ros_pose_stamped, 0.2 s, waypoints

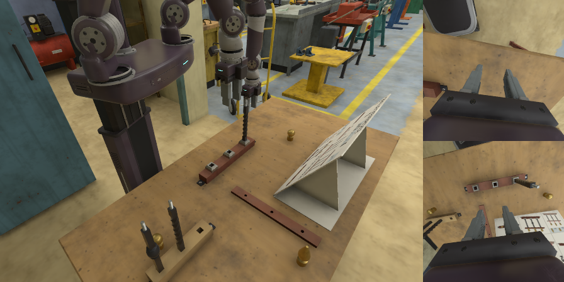R 362 -21 291, 0 1 -100, 33 94 1, 40. L 330 342 67, 0 -1 -100, 33 94 -1, 48. Base. Camera 588 -657 629, -35 72 -60, 92 40 -5
right_pose: {position: {x: 0.3620, y: -0.0210, z: 0.2905}, orientation: {x: 0.168, y: 0.986, z: 0.007, w: 0.000}}
right_gripper: {position: 0.0396}
left_pose: {position: {x: 0.3299, y: 0.3416, z: 0.0666}, orientation: {x: -0.170, y: -0.985, z: 0.004, w: 0.000}}
left_gripper: {position: 0.0482}
base: {forward: 0.0000, left: 0.0000, turn_left: 0.000}

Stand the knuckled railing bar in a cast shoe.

right_pose: {position: {x: 0.3567, y: -0.0741, z: 0.2898}, orientation: {x: 0.168, y: 0.986, z: 0.002, w: 0.000}}
left_pose: {position: {x: 0.3301, y: 0.3418, z: 0.0667}, orientation: {x: -0.170, y: -0.985, z: 0.003, w: 0.000}}
base: {forward: -0.0001, left: 0.0002, turn_left: 0.000}
